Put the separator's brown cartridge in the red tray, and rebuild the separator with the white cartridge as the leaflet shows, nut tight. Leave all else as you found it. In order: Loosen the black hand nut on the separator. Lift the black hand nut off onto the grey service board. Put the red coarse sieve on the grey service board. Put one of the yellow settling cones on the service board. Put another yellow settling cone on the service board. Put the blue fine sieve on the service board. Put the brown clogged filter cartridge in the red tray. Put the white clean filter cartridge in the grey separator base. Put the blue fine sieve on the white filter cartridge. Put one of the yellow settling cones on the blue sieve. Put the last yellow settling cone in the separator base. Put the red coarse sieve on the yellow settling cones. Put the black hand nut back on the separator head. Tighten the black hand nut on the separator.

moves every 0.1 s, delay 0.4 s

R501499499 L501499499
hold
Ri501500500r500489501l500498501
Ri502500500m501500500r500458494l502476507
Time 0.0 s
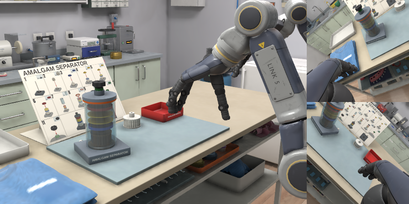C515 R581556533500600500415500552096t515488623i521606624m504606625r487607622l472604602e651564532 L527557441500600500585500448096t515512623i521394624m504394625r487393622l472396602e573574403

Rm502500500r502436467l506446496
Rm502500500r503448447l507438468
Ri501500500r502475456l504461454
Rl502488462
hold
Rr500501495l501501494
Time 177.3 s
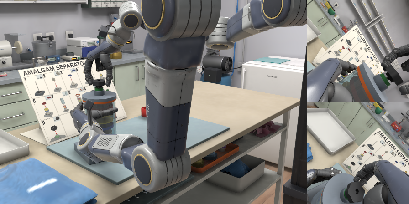C515 R457561529501600500407501537047t515516625i524578626m507578626r490541561l479539555e555523539 L455581525538489592592500462096t515518620i521390622m504388622r488387618l472390598e505574407

R500498498500454501500r500500502
R500498499500456501500
R500499499500458500500
R500499499500461500500r500499501
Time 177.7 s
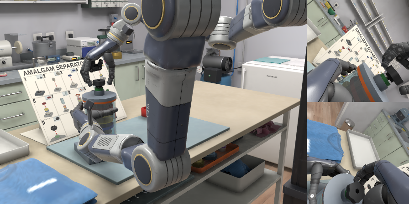C515 R457561529501600500404501471047t515516625i524578626m507578626r490541564l478539559e557523540 L455581525538489592592500462096t515518620i521390622m504388622r488387618l472390598e505574407

R501499498500474501500
R502499498500489501500
hold
hold
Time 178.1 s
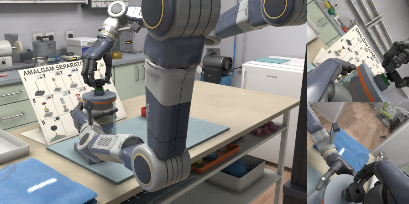C515 R456560529501600500441500419047t515516625i524578626m507578626r490541565l478539559e545519535 L455581525538489592592500462096t515518620i521390622m504388622r488387618l472390598e505574407

hold
hold
R500500499
R500500499
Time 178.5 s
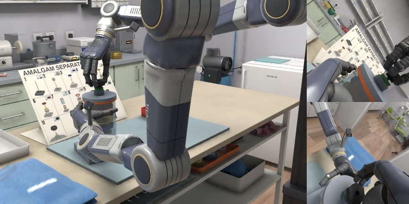C515 R457560529500600499456499410047t515516625i524578626m507578626r490540566l478539559e537515531 L455581525538489592592500462096t515518620i521390622m504388622r488387618l472390598e505574407

hold
hold
R501499499500501500500t500503500i500497500m500497500
Rt500505500i500494500m500494500
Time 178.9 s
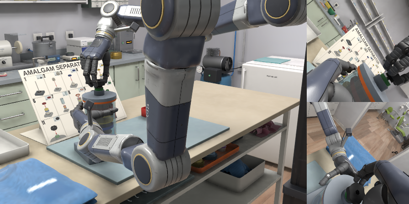C515 R456560529500600499455499411047t515516625i524578626m507578626r490540566l478539559e537515530 L455581525538489592592500462096t515518620i521390622m504388622r488387618l472390598e505574407

R501500499501502500500t500505500
Rt500505500i500494500m500494500
R502499499500502500500t500505500i500499500m500497500
R502499499500505500500t500505499i500496499m500497499
R502500500500518500500t501511498i499494499m499495498r500500497l501500498e519509512
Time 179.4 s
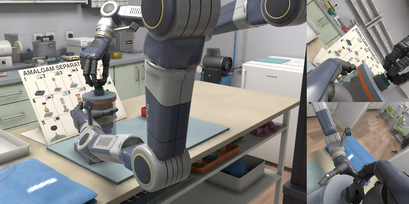C515 R456560529500600499454500411040t515519625i524574626m507574626r490540566l478539559e537515530 L455581525538489592592500462096t515518620i521390622m504388622r488387618l472390598e505574407

R502500500500533500500t502516496i499491498m499492497
R502500500500540500500r500500497l501500497
R502500499500543500500t502516496i499490498m500490497r500500497e533509514
R501499499500544500500l501500498
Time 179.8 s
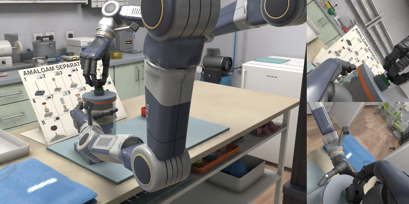C515 R456560529500600500450500413037t514521625i524573626m507573626r490540566l478539559e539516531 L455581525538489592592500462096t515518620i521390622m504388622r488387618l472390598e505574407

R501500499500544501500r500500497l501500498e518505506
R501500499500543501500r500500497l500500498
R501499499500543500500
R501499499500545499500r500501497l500500498
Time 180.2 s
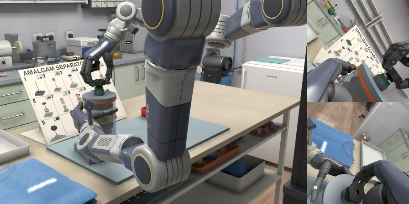C515 R456560529501600500408501460035t514522624i524572626m506572625r490540562l479539556e553522539 L455581525538489592592500462096t515518620i521390622m504388622r488387618l472390598e505574407

R501500499500547500500
R501500499500550500500e471496488
R501499500500553500500r500501499l500501499
R500499500501555499500e455492475
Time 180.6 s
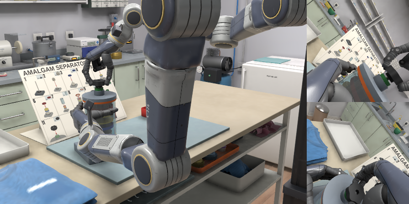C515 R456560529500600500403500524035t515522624i524571626m507572625r490540559l479540554e558523540 L455581525538489592592500462096t515518620i521390622m504388622r488387618l472390598e505574407

R500499500501556499500
R501499500500556500500m500492498r500501499l500501499
R501499500500554500500e458490461
R502499499501537500500
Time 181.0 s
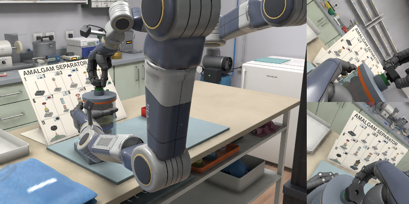C515 R456561529500600499446500584035t515521624i524571625m507571625r490541557l478540552e547521536 L455581525538489592592500462096t515518620i521390622m504388622r488387618l472390598e505574407

R502499499501515500500t504516497i499494499m499494498r499502499
Rt504513498i499495499m499495498
hold
Rt503514498
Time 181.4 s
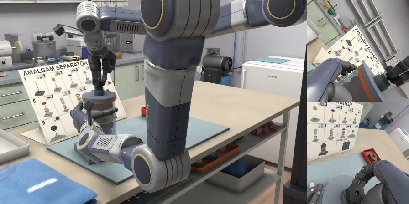C515 R456561529500600500523500597035t514521624i524570625m507571625r490542556l478541551e528518521 L454581525538489592592500462096t515518620i521390622m504388622r488387618l472390598e505574407

Rt502516497i499493498m500494498
R501499500500499500500t501510498i499496499m500496499
R501499500500498500500t500501500i500499500m500499500
R501499500500488500500t500498500i500501500m500501500
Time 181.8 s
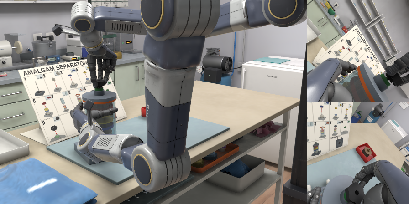C515 R456561529500600500529500596035t516520624i524571626m506571625r490543556l478541551e525517518 L455581525538489592592500462096t515518620i521390622m504388622r488387618l472390598e505574407

R501499500500468500500t500497500i500502500m500503500
R501500500500452500500t500497500i500504500m500504500e536506535
R502500499499445500500t500496500i500506500m500505500r500499501l500499501
R502499499499444500500t500498500m500504500r500499502l501499504e545504532
